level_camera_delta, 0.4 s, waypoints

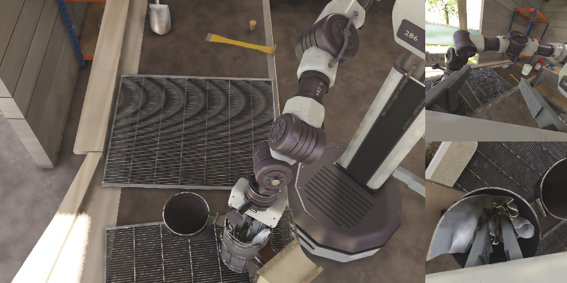R 98 911 333, -15 95 -26, -87 0 50, 20. L 386 638 386, -73 11 67, 68 4 73, 104. Camera 1056, 2 84 54, 100 -3 0

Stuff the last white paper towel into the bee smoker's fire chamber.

R507428512499500500503 L500500500500500500500
